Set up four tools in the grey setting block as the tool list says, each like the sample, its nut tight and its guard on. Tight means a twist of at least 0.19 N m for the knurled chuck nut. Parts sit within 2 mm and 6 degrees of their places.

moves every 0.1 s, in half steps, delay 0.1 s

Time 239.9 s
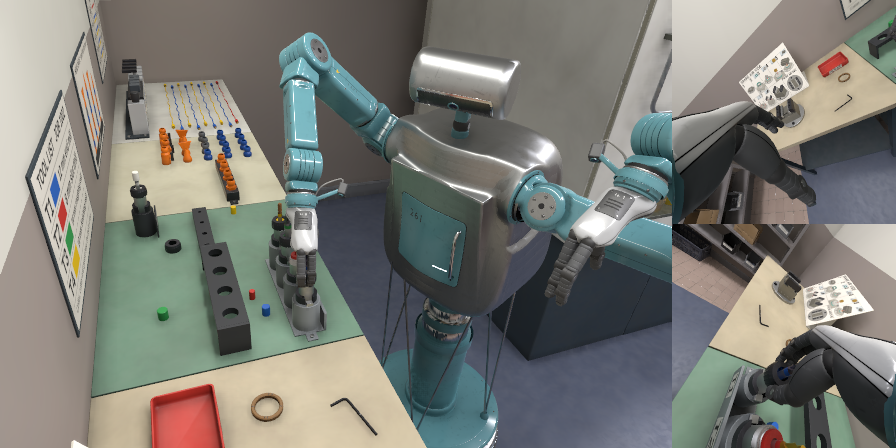C532 R493657449500600500491500400035t515522624i524571626m507572626e492566531 L594608389500600500577500564096t515512623i521394624m504394625e660614401

R498500502500540500500t501514497m500493498e547474478
R498500500500544500500e539482482
R498500500500556500500t501513497e531488481
R500500500500566500500t501515497i499492498m499491497e511500482
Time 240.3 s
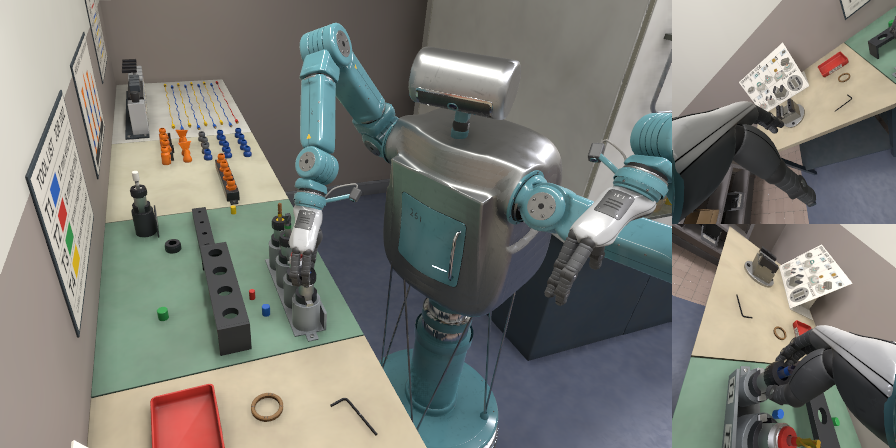C532 R493657449500600501463500407035t515522624i524571626m507572626e500561526 L594608389500600500577500564096t515512623i521394624m504394625e660614401

R498500500500574500500t501513497i499493498m499492497e495512480
R498502500500588500500t501514497e485528467
R498500498500604500500t502516496i499492498m500492497e482544451
R500500498500612500500t502519495i499491498m500491497e479560437
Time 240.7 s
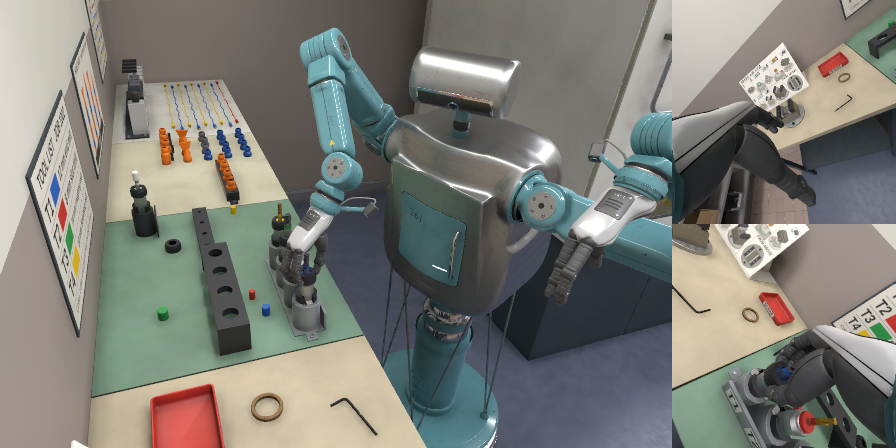C532 R493657448500600500415500447035t515521624i524571625m506571625e498567520 L594608389500600500577500564096t515512623i521394624m504394625e660614401

R500500500500612500500t502520495e477572433
R500500500500594502500e478572443
R500500500500570502500e482564457
R500500502500540500500
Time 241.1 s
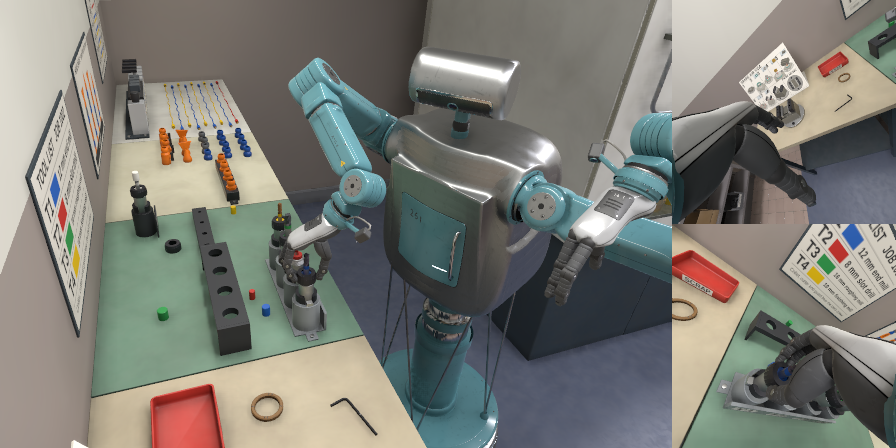C532 R493657448500600500401500512034t514522624i524570625m506572625e493581508 L594608389500600500577500564096t515512623i521394624m504394625e660614401

Rt503516497i498493499m500492498
Rt503513497i499494499m500493498
hold
R500500500t502515497i499492499m500492498
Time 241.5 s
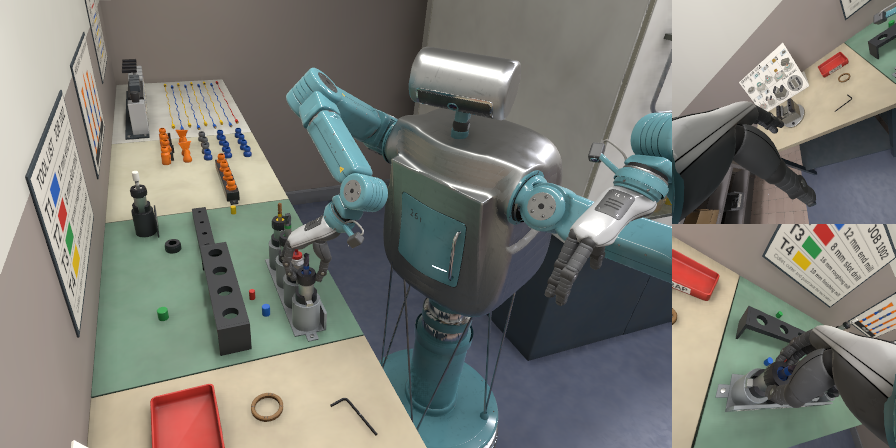C532 R493657448500600500402500519035t515522624i524571625m507572625e493582507 L594608389500600500577500564096t515512623i521394624m504394625e660614401

R500500500500496500500t501508499i499496499m500496499
R500500500500488500500t499500500i499500500m499500500
R500500500500476500500t500499500i500501500m500501500
R500500500500462500500t499499500i500502500m500502500
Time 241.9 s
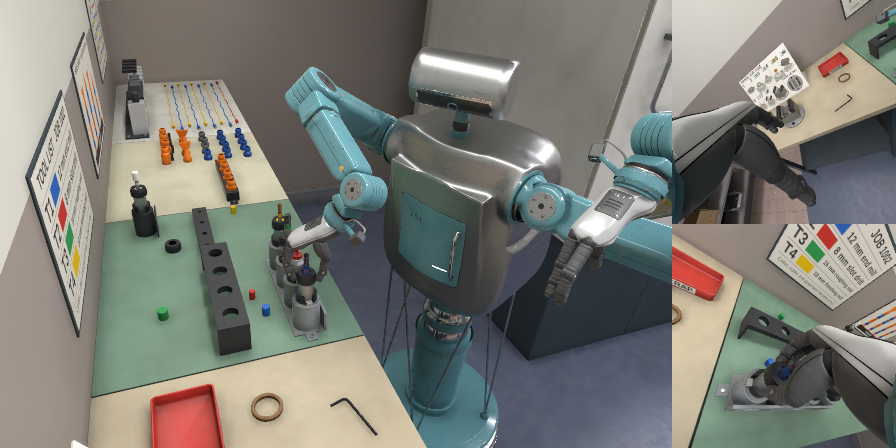C532 R493657449500600500400500510038t516520624i524572626m506573625e492582509 L594608389500600500577500564096t515512623i521394624m504394625e660614401

R500500500500440500500t500499500i500502500m500503500
R500500500500416500500t500498500i500503500m500503500
R500500502500400500500t500497500i500503500m500503500e445502576
R498500502500392500500i500503500
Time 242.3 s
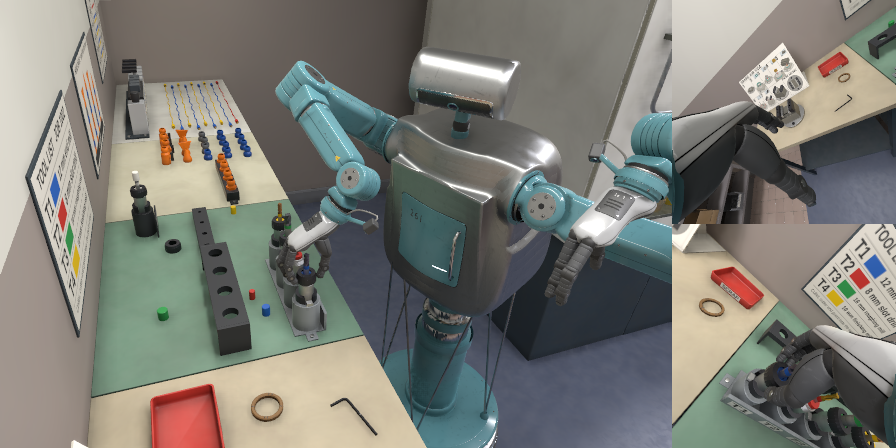C532 R493657448500600500411500455043t515518624i524575626m506576626e483581520 L594608389500600500577500564096t515512623i521394624m504394625e660614401

R498500502500390500500e444520586
R500500502500390498500
R500500500500396498500
R498500500498408498500e468536549
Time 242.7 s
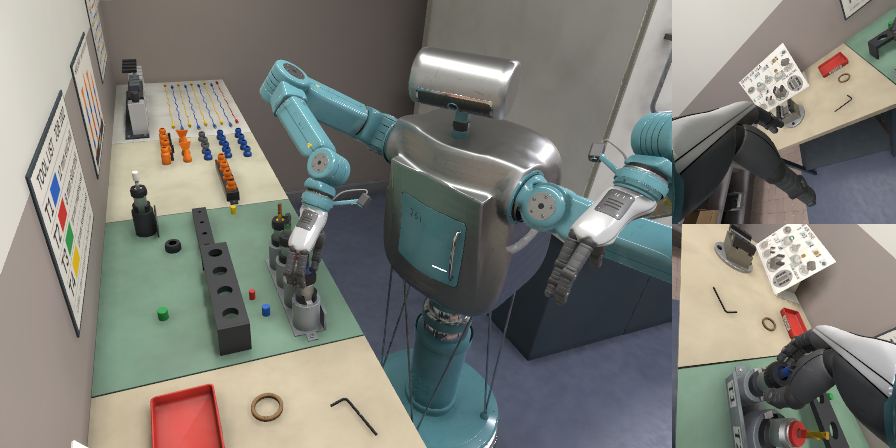C532 R493657449500600501469501405045t515517624i524577626m506577626e473587536 L594608389500600500577500564096t515512623i521394624m504394625e660614401

R496500500498418500500
R498500498500422500500e471562515
R498500498500422498500e468590505
R496502500500420498500
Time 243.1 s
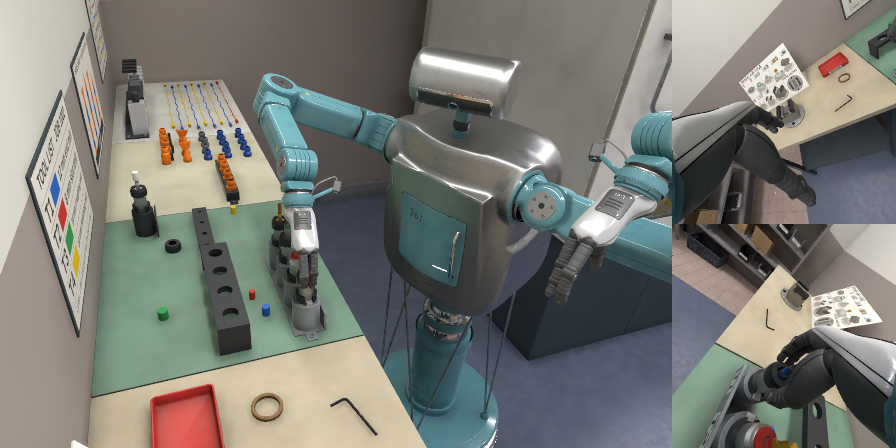C532 R493657449500600500533500406045t515517624i524577626m506577626e467599540 L594608389500600500577500564096t515512623i521394624m504394625e660614401

R498502500500412500500
R500500500500402502500
R500502498500396500500
R500502498500390500500e530528409
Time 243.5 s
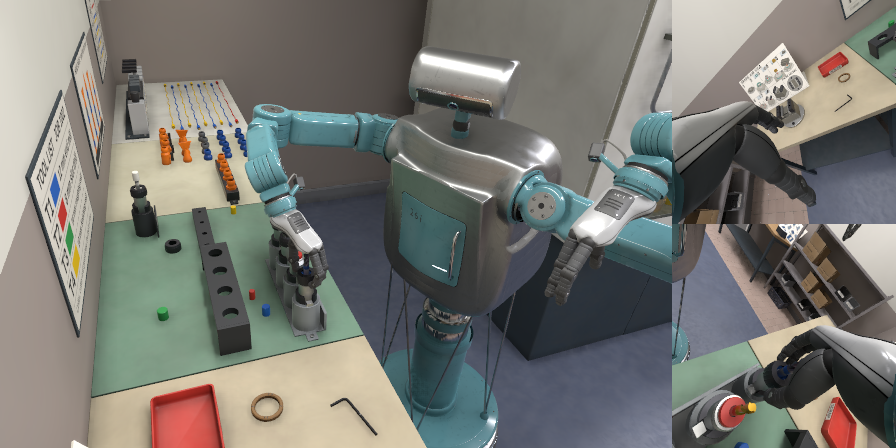C532 R492657449500600500581500441046t515517624i524577626m506577626e467613531 L594608389500600500577500564096t515512623i521394624m504394625e660614401

R500502498500386500500
R502500498500386502500
R502500498500388502500
R500500500502392504500e580486401
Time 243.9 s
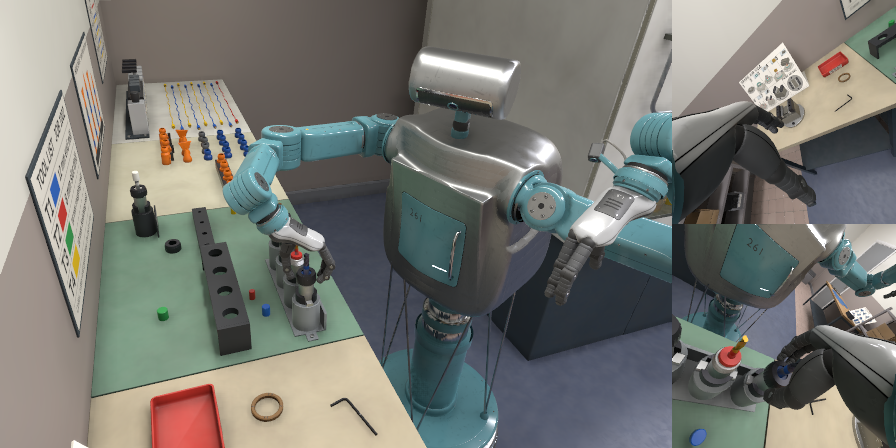C532 R493657448501600499598499519046t515517624i524577626m506577626e478615509 L594608389500600500577500564096t515512623i521394624m504394625e660614401

R502502500502402504500e579466417
R502500500502420504500e575446437
R498498500500434504500e568442451
R496496500500440504500e570448459
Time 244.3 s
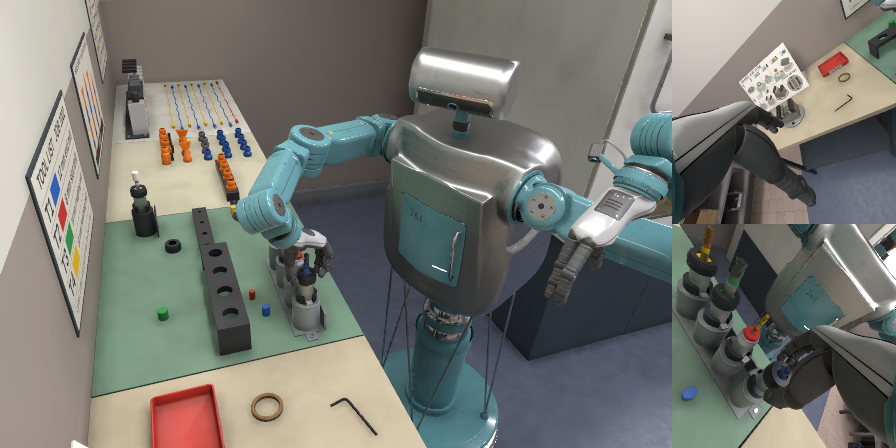C532 R493657448501600500570499572046t515517624i524577626m506577626e493607495 L594608389500600500577500564096t515512623i521394624m504394625e660614401

R498498500500442502500t500506500i500495500m500495500e565460469
R498498498500442502500e553474476
R498500500500452500500i500494500m500495500
Rt500504500i500499500m500499500
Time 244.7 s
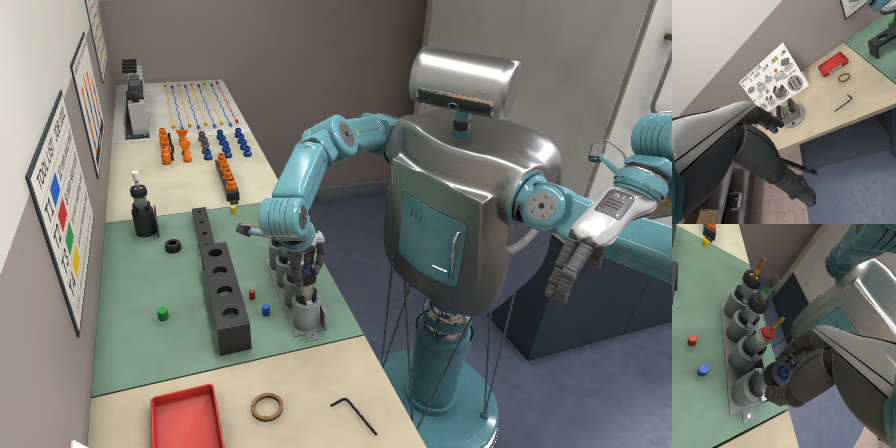C532 R493657448500600500536500593037t515521624i524574626m506573626e504601490 L594608389500600500577500564096t515512623i521394624m504394625e660614401

R498500500500506502500t500505499i499497499m500497499
R500500498500532502500t501513498i499494499m500493498
R500502500500556500500t501519495i499490498m500490497
R498502502500582500500e438512535
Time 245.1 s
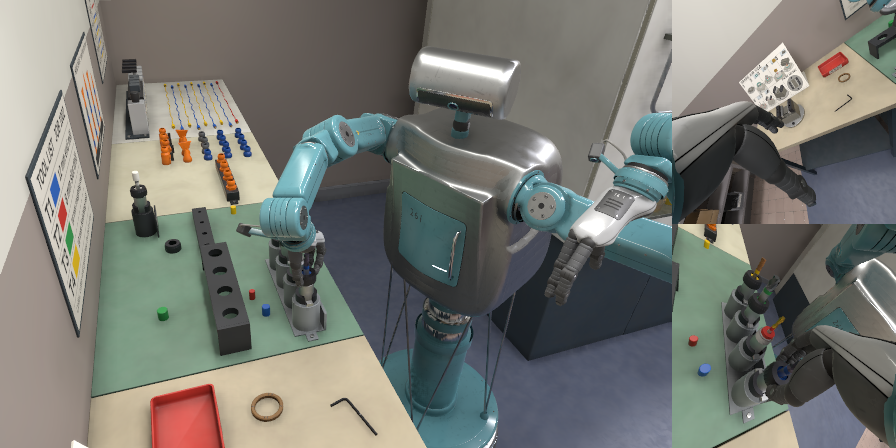C532 R493657448500600500554500584035t515523624i524572625m506573625e501602491 L594608389500600500577500564096t515512623i521394624m504394625e660614401

R498502502500600500500t502519495i499489498m500489497e414508558
R498502502500610500500e400504586
R500502500500614500500e400510600
R500502500500616500500e405518612
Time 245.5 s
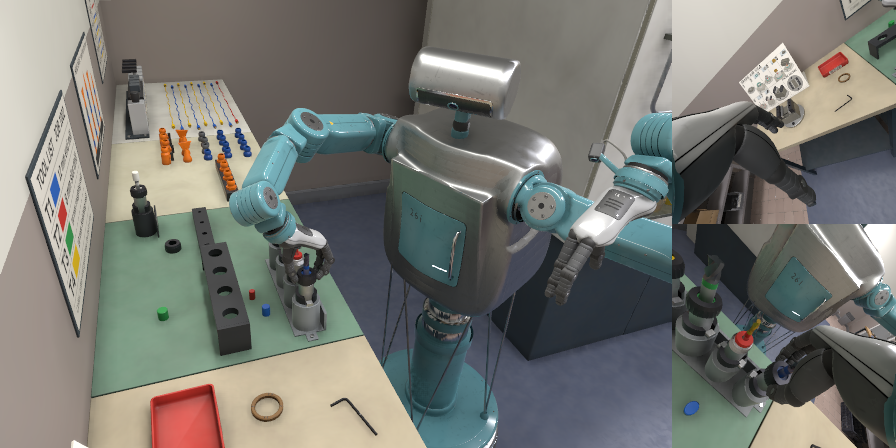C532 R493657448499600501599501514034t515523624i525572625m507572625e482603507 L594608389500600500577500564096t515512623i521394624m504394625e660614401

R498500500498616500500e417522617
R498500500498616500500
R498500500498614500500
R500500500498614500500e484438587
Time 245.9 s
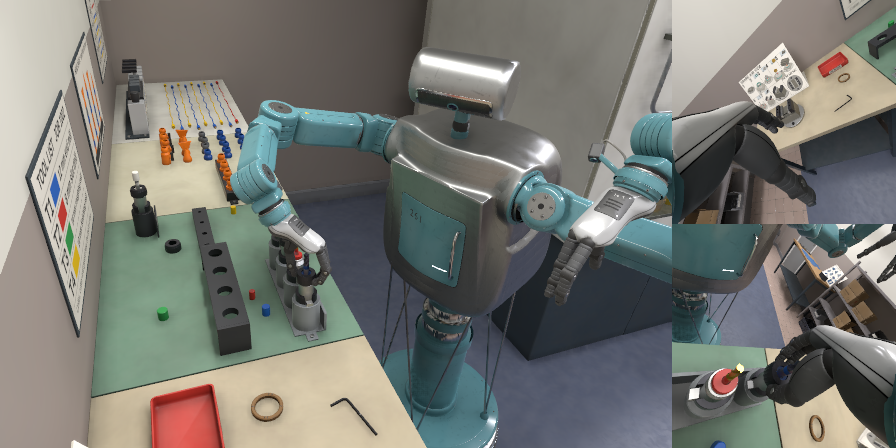C532 R493657449499600501583501444034t516523624i525572626m507572625e469603529 L594608389500600500577500564096t515512623i521394624m504394625e660614401

R500500500498610500500
R500500500498598500500e531400535
R500502500498588498500
R500500500498572498500e577384481
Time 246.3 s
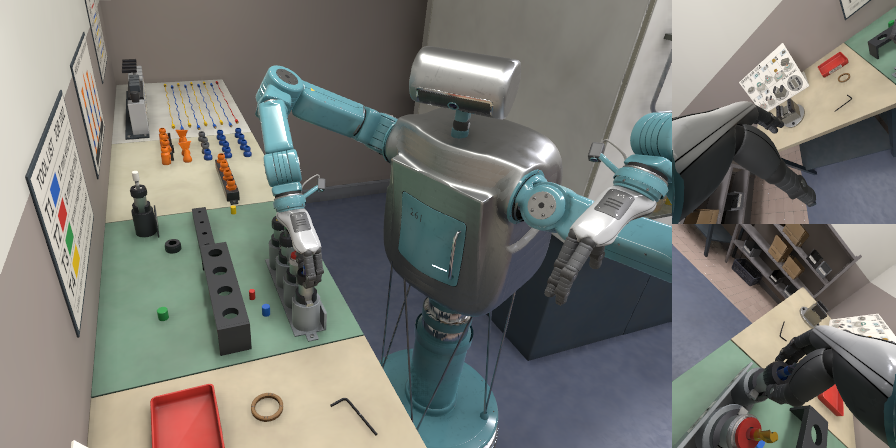C532 R493657449500600500518500402034t515522624i525571625m507571625e475583538 L594608389500600500577500564096t515512623i521394624m504394625e660614401

R500500500500556500500
R500500500500546500500
R500500500500542500500e590436460
R500500500500540500500e567460469
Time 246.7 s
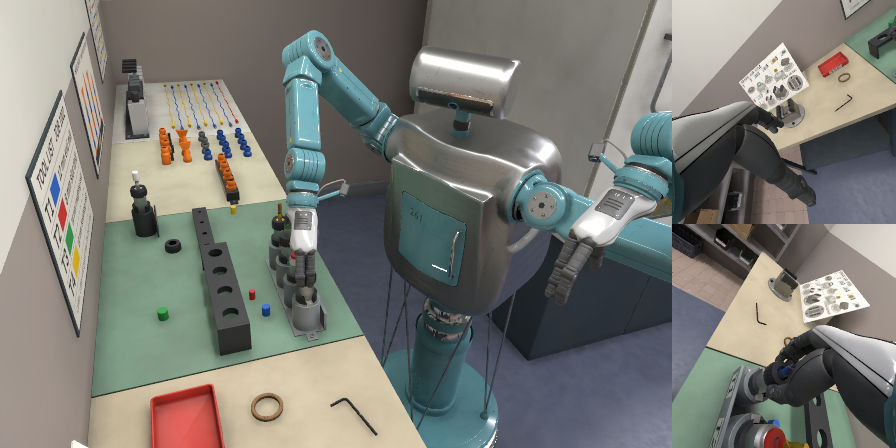C532 R493657449500600500486500401034t515523624i525571626m507572625e493565530 L594608389500600500577500564096t515512623i521394624m504394625e660614401

R500500500502544500500e547476476
R500500500500556498500e533486479
R500500500500566500500t503520495e513500483
R500500500500574500500e495514482
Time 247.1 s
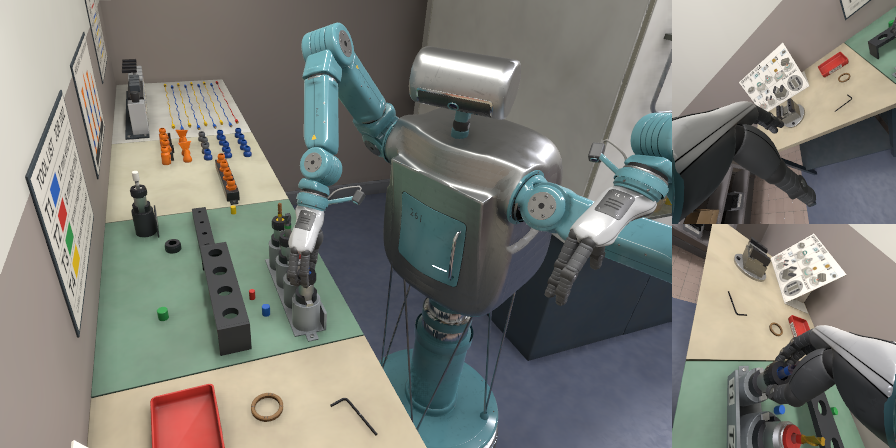C532 R493657449500600501447500415034t515523624i525571626m507572625e500562526 L594608389500600500577500564096t515512623i521394624m504394625e660614401

R500500498500588500500e485526469
R500500498498604500500e482542451
R500500498498612500500e481558437
R500500498500612500500e477574431
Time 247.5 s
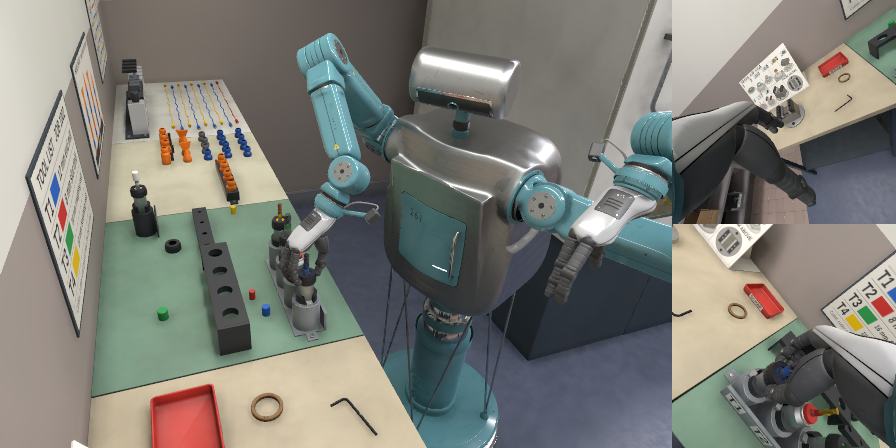C532 R493657449500600500407500464034t516522624i525571626m507571625e496570517 L594608389500600500577500564096t515512623i521394624m504394625e660614401

R500500498500596500500e480572439
R500500498500574500500e490560452
R500500500500544500500
hold
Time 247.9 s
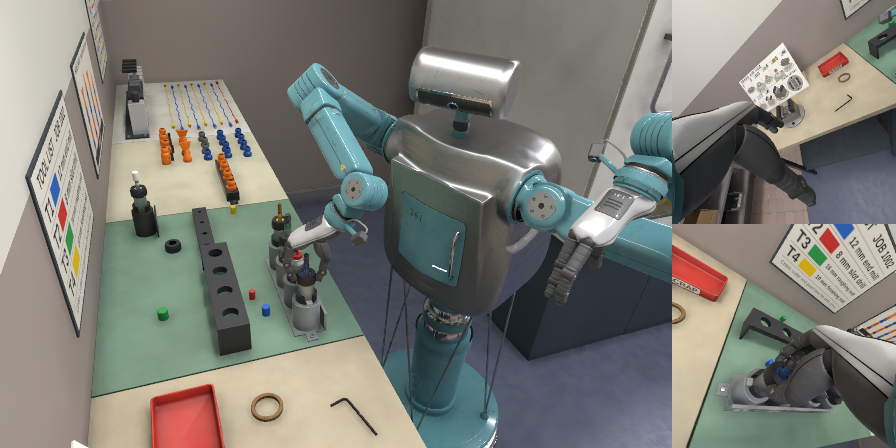C532 R493657449500600500402500517034t515522624i525571626m507571626e494581507 L594608389500600500577500564096t515512623i521394624m504394625e660614401

hold
R500500500500492500500t503516496i498492498m500492497
R500500500502482500500t501506499i499497499m500497499
R500500500500468498500t499500500i500501500m500501500
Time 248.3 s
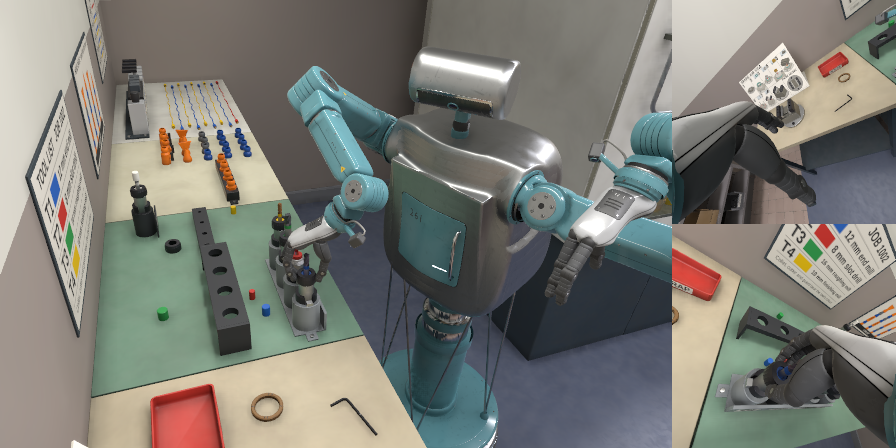C532 R493657449500600500400500510035t517522624i524572625m506572625e493581508 L594608389500600500577500564096t515512623i521394624m504394625e660614401

R500500498500452498500t499499500
R500500500500428500500t499498500i500501500m500502500
R500500500500406500500t499498500i500502500m500502500
R500500502500394500500t499495500i500505500m500505500e443504582
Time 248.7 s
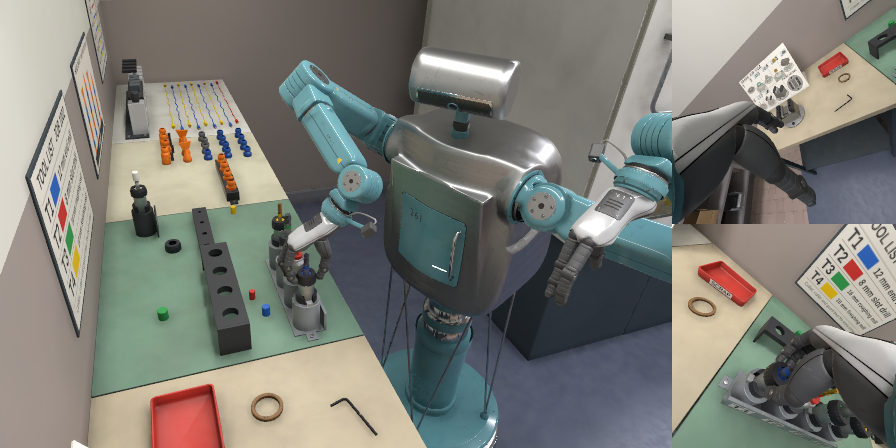C532 R493657448500600500411500455040t516519625i524574626m506574626e486580518 L594608389500600500577500564096t515512623i521394624m504394625e660614401

R498500502500390500500m500504500
R500500502500390498500t500498500e444524586
R500502502500392498500
R498500500498402498500
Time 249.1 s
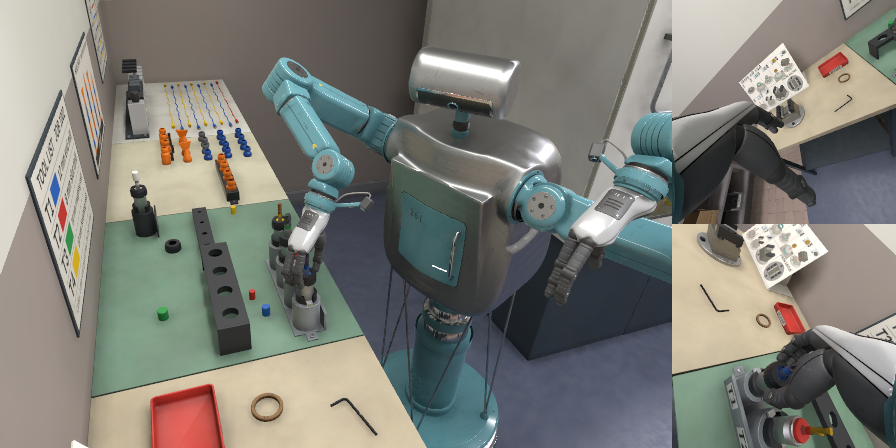C532 R493657449500600501460501408047t515516624i524578626m506578626e475585535 L594608389500600500577500564096t515512623i521394624m504394625e660614401

R498500500498414498500i499500500
R498500498498422500500
R498500498500422500500e468572511
R498500498500420500500
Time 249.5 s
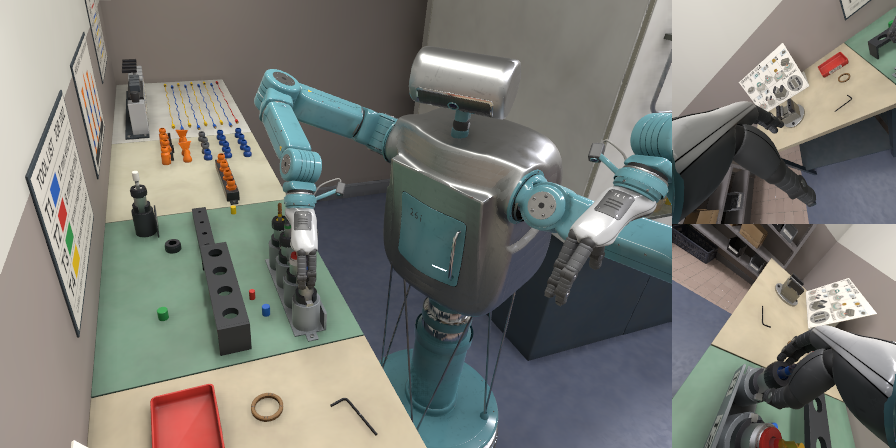C532 R493657449500600500526500403047t515516625i524578626m506578626e468596540 L594608389500600500577500564096t515512623i521394624m504394625e660614401

R496502500500416500500
R498500500500408500500
R500502500500400500500
R500502498500392500500
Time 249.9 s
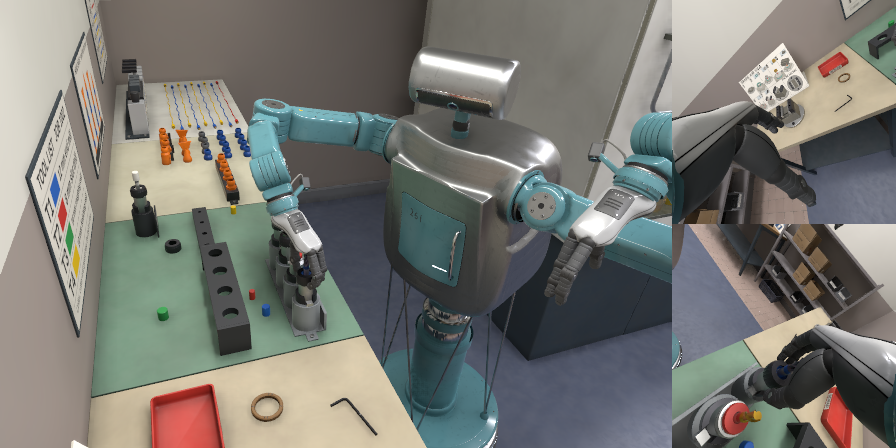C532 R492657449500600500575500433047t515516625i523578626m506578626e466611533 L594608389500600500577500564096t515512623i521394624m504394625e660614401

R500502498500388500500e536526401
R502500498500386502500
R502500498500386502500
R500500500502386502500e579494391
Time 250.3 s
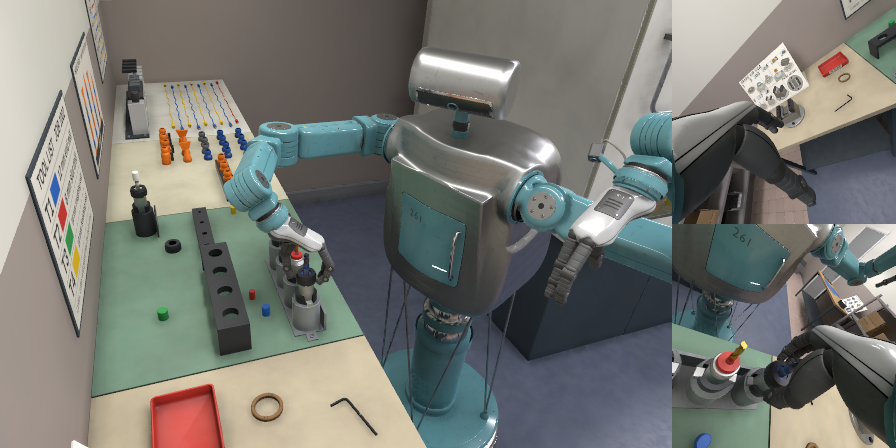C532 R493657448502600499598499519047t515516625i523578626m506578626e476615512 L594608389500600500577500564096t515512623i521394624m504394625e660614401

R500502500502390504500t500503500i500497500m500497500e586478401
R502500498502408504500t500505500i500495500m500494500e583458425
R502498500502430504500t500505500i500495500e572444447
R496498500500462504500t500505500i500495500m500494500
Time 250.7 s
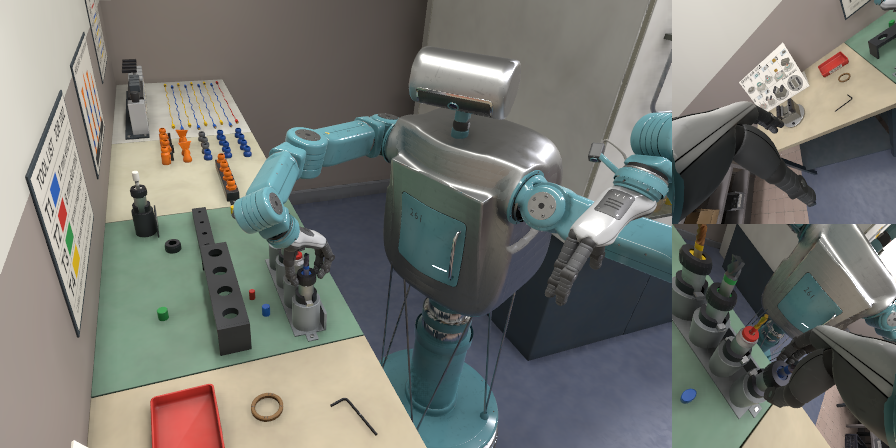C532 R493657448501600500570499571038t516519625i523573626m506573626e492608496 L594608389500600500577500564096t515512623i521394624m504394625e660614401

R496496500500492504500t499500500i500495500m500494500
R498500500500522502500t499503499i500498499m500497499
R498500500500544502500t500513497i500494498m500494497e463506528
R498500500500570502500t502522495i499491498m499490496e438514553
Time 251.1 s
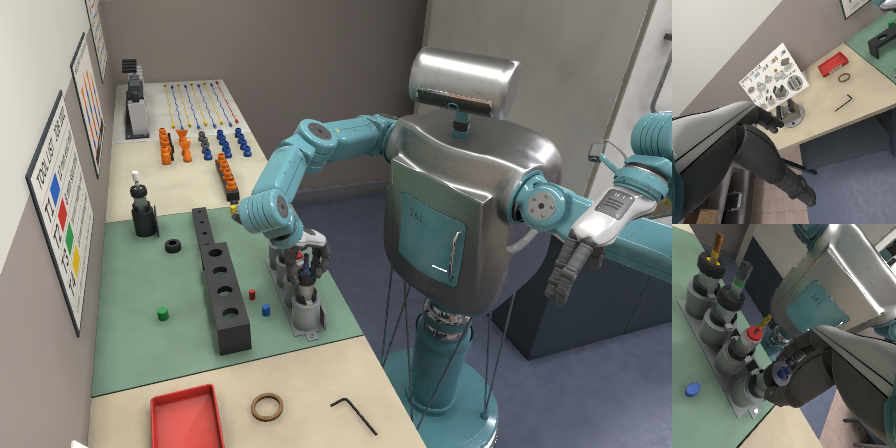C532 R493657449500600500579500561036t515521624i524571625m507572626e490607498 L594608389500600500577500564096t515512623i521394624m504394625e660614401

R498500500500594500500t503524494i499489498m499488496
R498500500500608500500i498488498m499487496
R498498500498614500500
R498498500498616500500
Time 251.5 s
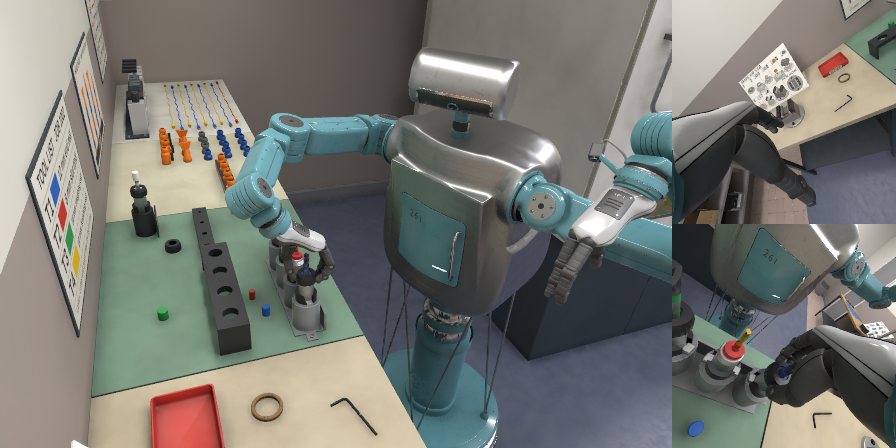C532 R493657449499600500600501493034t515522624i524571625m506571625e474607516 L594608389500600500577500564096t515512623i521394624m504394625e660614401

R498500500498616500500
R498500500498616500500e474454595
R498498500498614498500
R498498502498604498500e516412553
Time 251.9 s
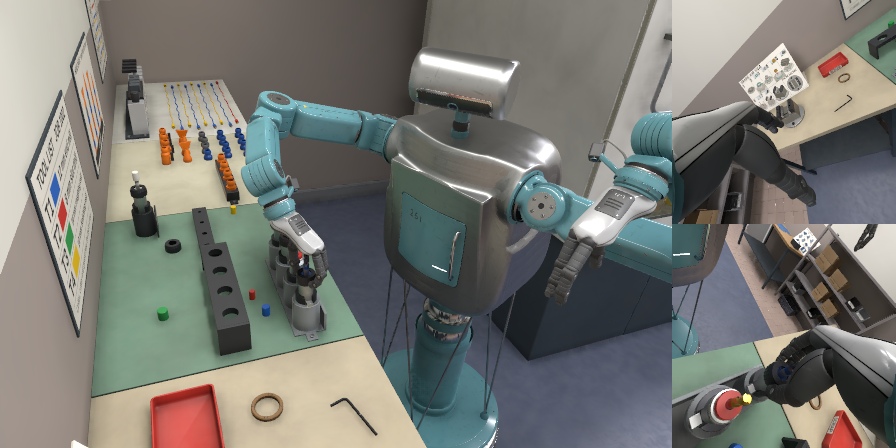C532 R493657449499600501562501422034t516522624i524571626m506571625e468598535 L594608389500600500577500564096t515512623i521394624m504394625e660614401

R500500500498590500500
R500500500498580500500e566378495
R500498500498564500500
R500498502500550500500t502520495i499490498m500490497
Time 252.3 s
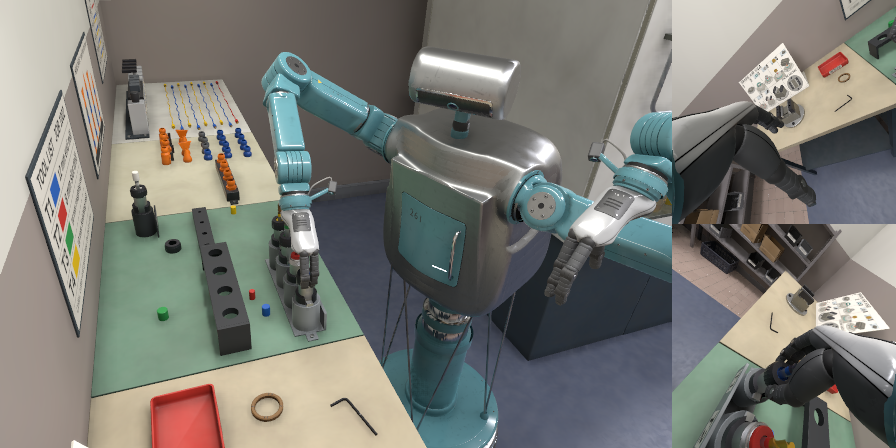C532 R493657449500600500509500400034t516522624i523570626m506571625e480576536 L594608389500600500577500564096t515512623i521394624m504394625e660614401

R500500502500544500500t501516496i499492498m500492497
R500500502500542500500m500491497e592436458
R500498502502542500500e567460469
R500500502502550500500t502517496i499491498e543480478
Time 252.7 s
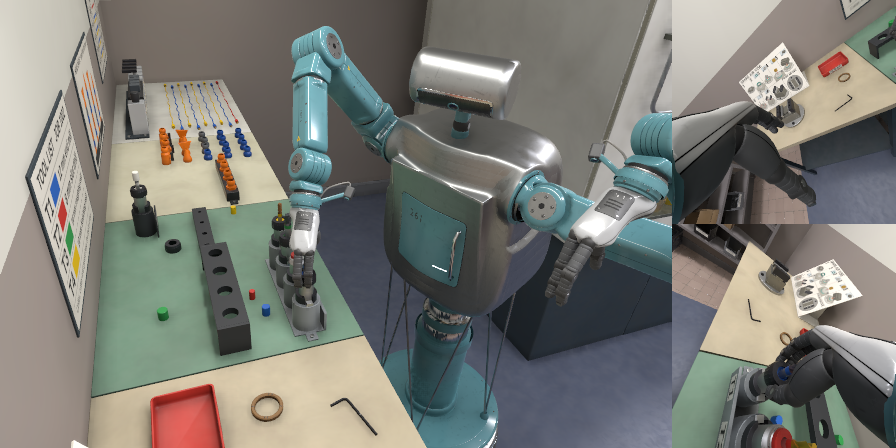C532 R493657449500600500479500402034t515522624i524571625m506571626e497563528 L594608389500600500577500564096t515512623i521394624m504394625e660614401

R500500502500562500500t503520495i499490497m500489496e519494485
R500500502500570502500t503522494i499488497m500488496e499508486
R502500500500580500500t502523494m500487496e489520476
R502500500500596500500i498488497e484534459
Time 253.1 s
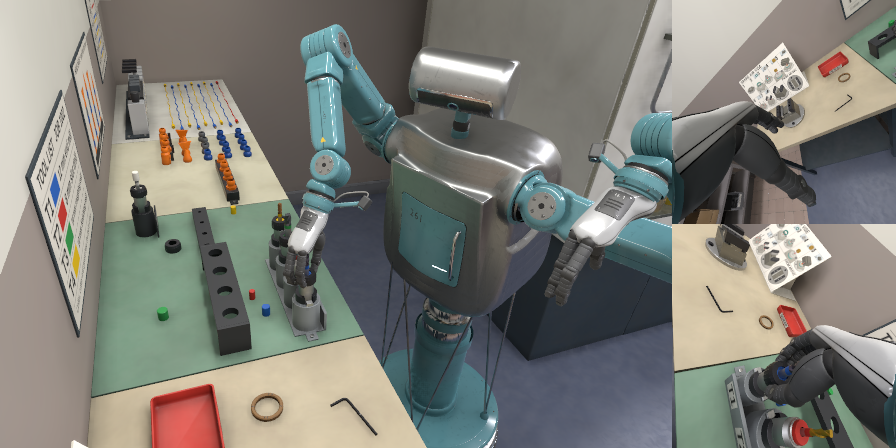C532 R493657449500600500429500430034t516522624i524571625m507571625e499564524 L594608389500600500577500564096t515512623i521394624m504394625e660614401

R504498498500610500500t502523494e480552443
R504498498500614500500e479568433
R502498500500606500500e479576435
R502498502500586500500t509522494e486566445
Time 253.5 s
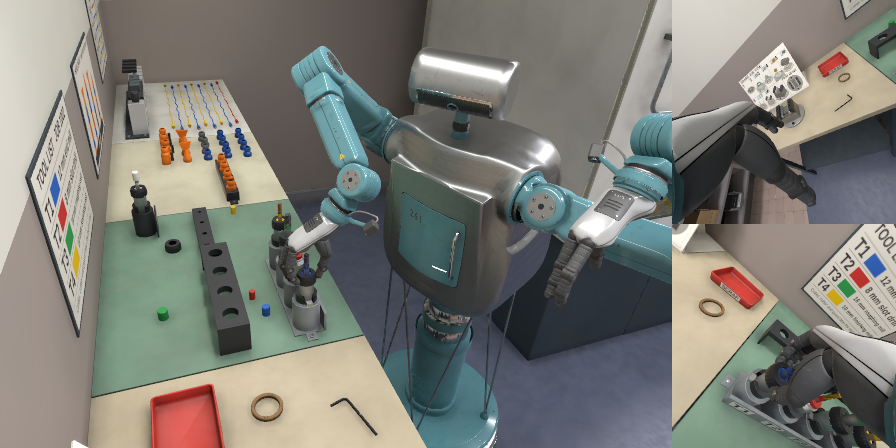C532 R493657448500600499400500499033t509523624i524569625m508573626e494576511 L594608389500600500577500564096t515512623i521394624m504394625e660614401

R502500504502560500500m498485494e493546464
R504500502502530498500t513522494
hold
Rt515522494
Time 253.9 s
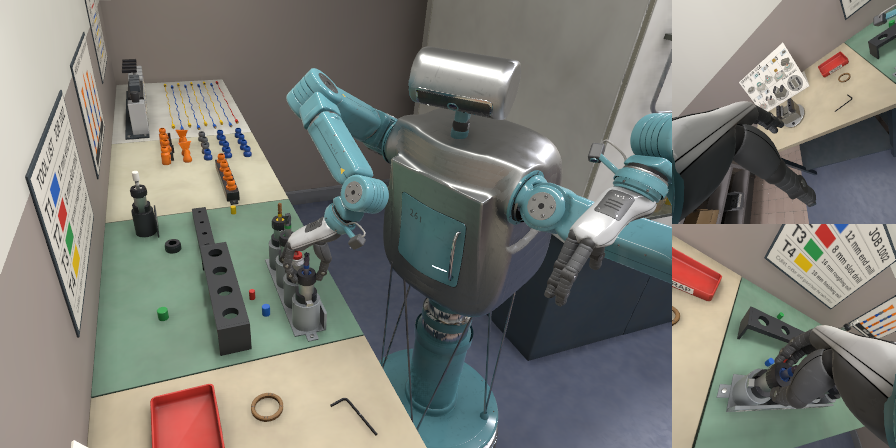C532 R493657448500600500402500517033t508523623i525569625m506573626e494582507 L594608389500600500577500564096t515512623i521394624m504394625e660614401

hold
R502500504t512518496i497492498m499487496
Rt505507499i499497499m500495498
R502498504t500499500i500501500m500501500
Rt500499500m500501500
Rt500498500i499501500m500502500
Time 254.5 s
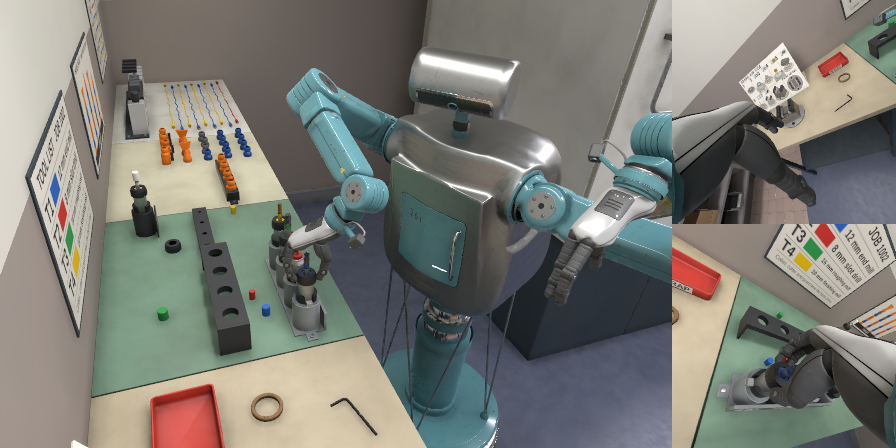C532 R493657448500600500402500518037t509522624i526572625m506574626e494582507 L594608389500600500577500564096t515512623i521394624m504394625e660614401

Rt499498500i499501500m500502500
Rt500495500i500504500m500505500
Rt503494501i499506500
Rt505495501i498506500m500502500
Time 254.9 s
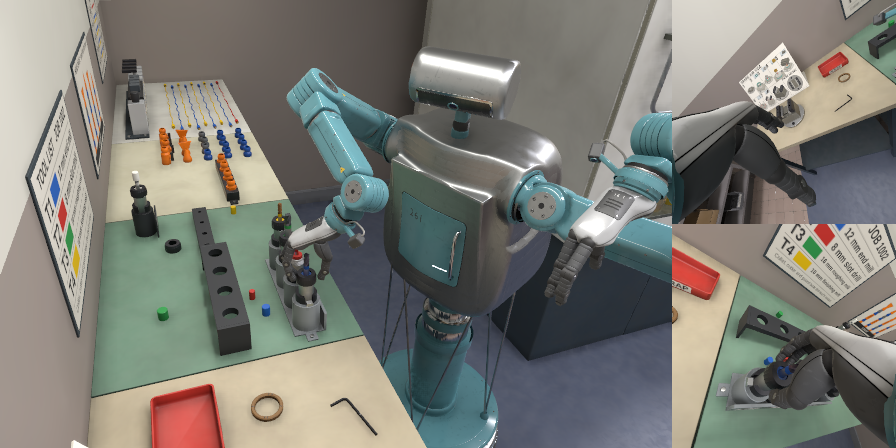C532 R493657448500600500402500518047t510516624i525577625m506579626e494582507 L594608389500600500577500564096t515512623i521394624m504394625e660614401

Rt505497500i499503500
R500496500t503499500
R500486500t502500500
R500466500
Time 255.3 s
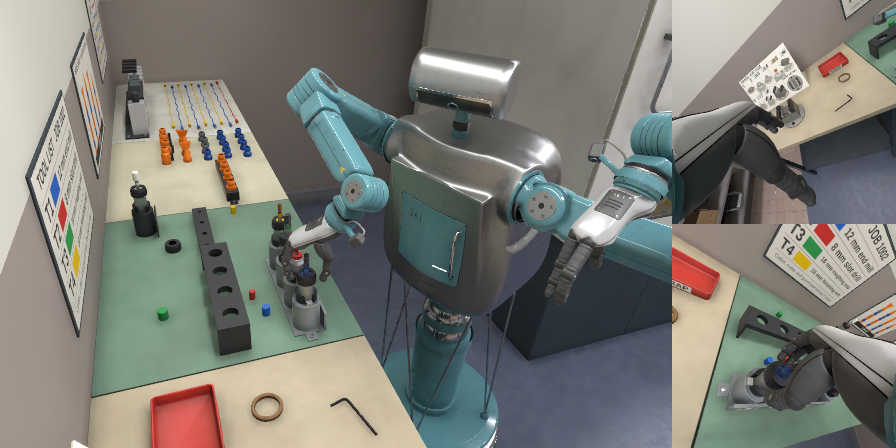C532 R494656448501600500402500518049t514515624i524579625m506579626e494582507 L594608389500600500577500564096t515512623i521394624m504394625e660614401

R500444500t501500500i499500500
R498432502
R496430502
R488440509500494500500
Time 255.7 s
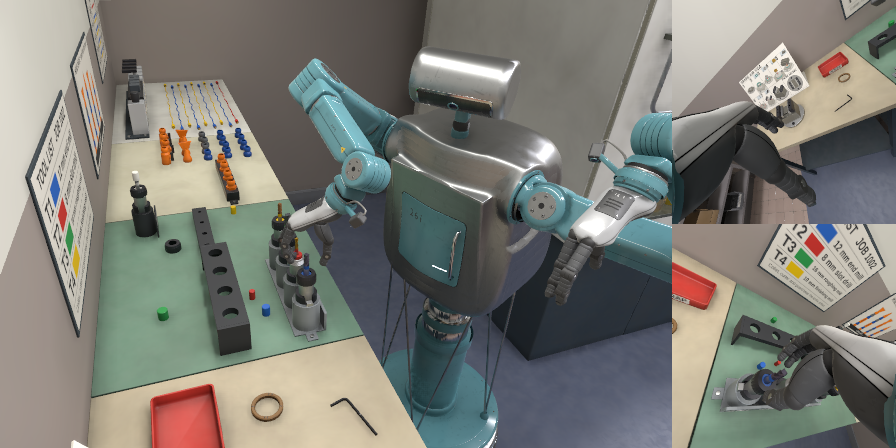C532 R493641449500600500402500518049t515515624i523579625m506579626e495577511 L594608389500600500577500564096t515512623i521394624m504394625e660614401

R471456521500488500500
R450476536500480500500m500500499e467482561
R432492549500472500500
R420504559500466500500
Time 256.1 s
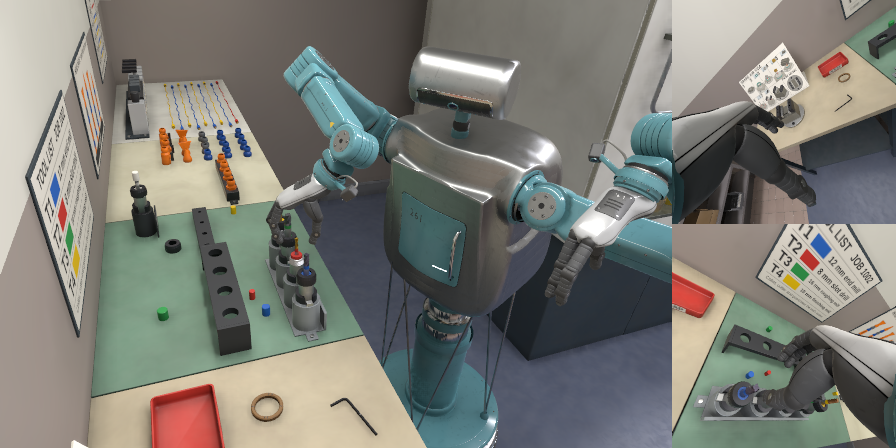C532 R484637455500600500400500505049t515515624i523579625m506579625e488573523 L594608389500600500577500564096t515512623i521394624m504394625e660614401

R413512562500464500500
R413520562500464500500e446524606
R413526562500464500500e454530606
R415528563500464500500
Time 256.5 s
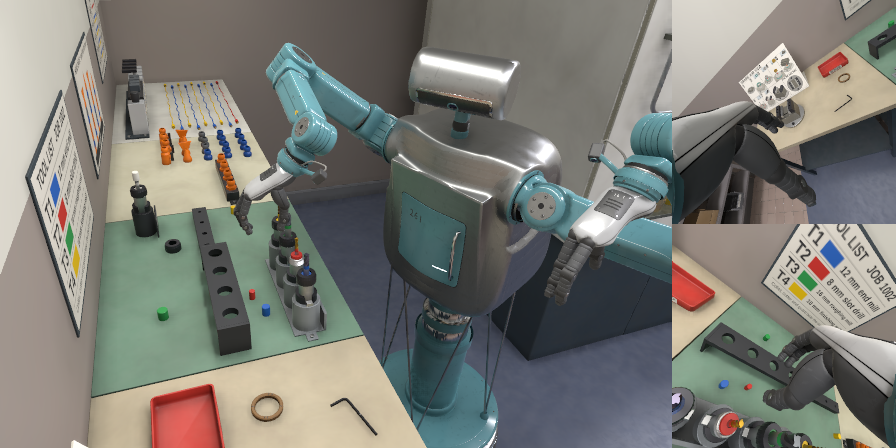C532 R466640468501600500402501478049t515515624i523579625m506579625e476578545 L594608389500600500577500564096t515512623i521394624m504394625e660614401

R415530563500464500500
R415532561500466502500
R415536561500466502500e484552591
R417536561500466500500e492552586
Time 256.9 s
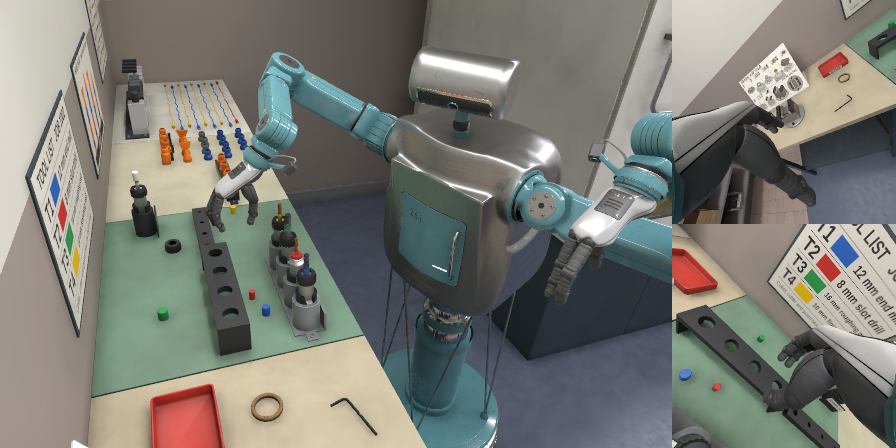C532 R446648483500600500413500451049t515515624i523579625m506579625e470589566 L594608389500600500577500564096t515512623i521394624m504394625e660614401

R417536561500466500500e497552576
R417540561500464500500e497562566
R418542559500464500500e500562558
R417544561500466500500
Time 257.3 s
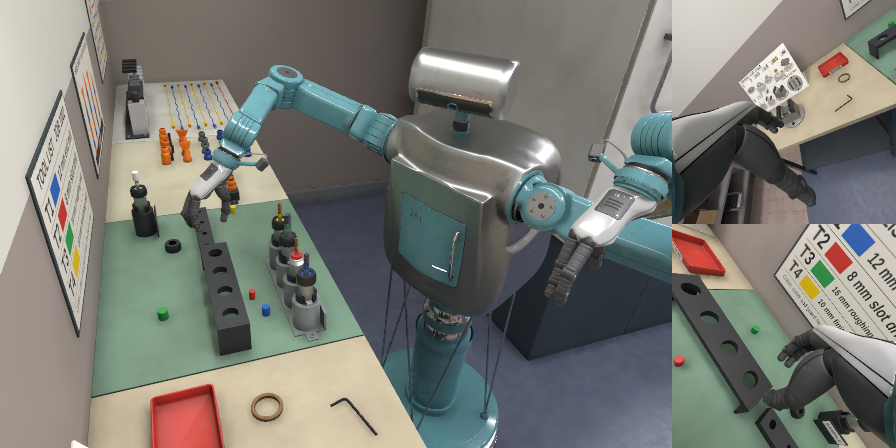C532 R428657496501600500428501431049t515515624i523579625m506579625e470602580 L594608389500600500577500564096t515512623i521394624m504394625e660614401

R418544559500466502500
R420546559500466502500
R422548557500466502500
R426550555500468502500
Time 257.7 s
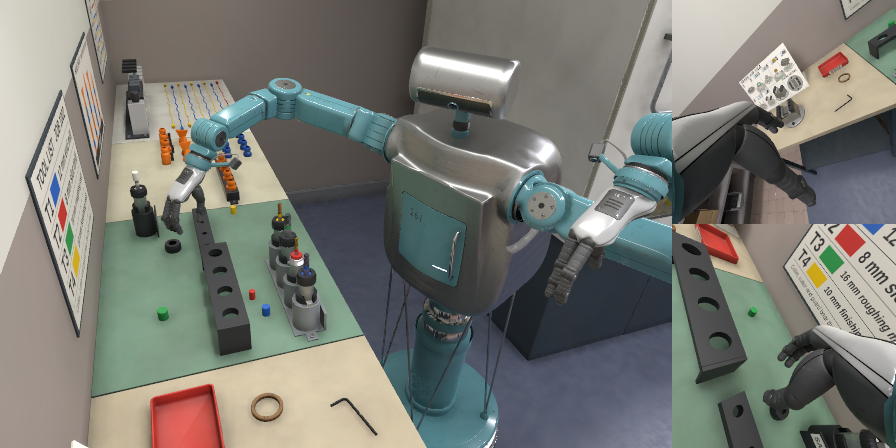C532 R411666508501600500447500415049t515515624i523579625m506579625e469610584 L594608389500600500577500564096t515512623i521394624m504394625e660614401

R432550549500472502500
R446550538500478502500
R467548523500486502500
R486540509502492500500
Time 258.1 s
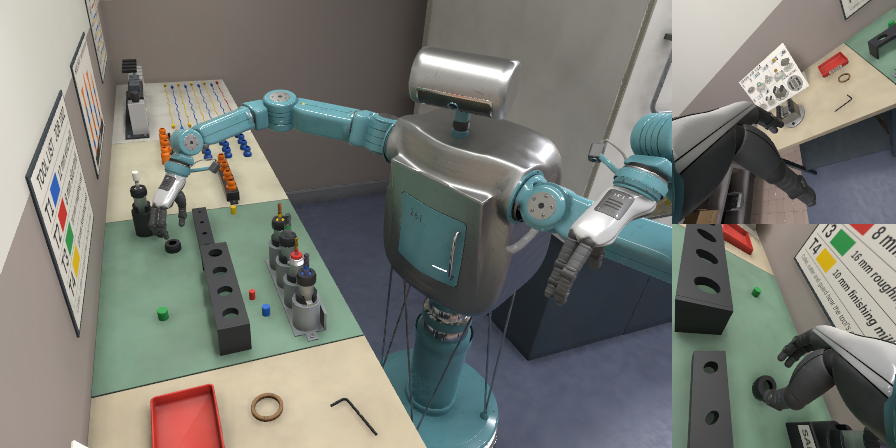C532 R402677515500600500459500409049t515515624i523579625m506579625e467617579 L594608389500600500577500564096t515512623i521394624m504394625e660614401

R496524504
R498510500
R500502500
hold
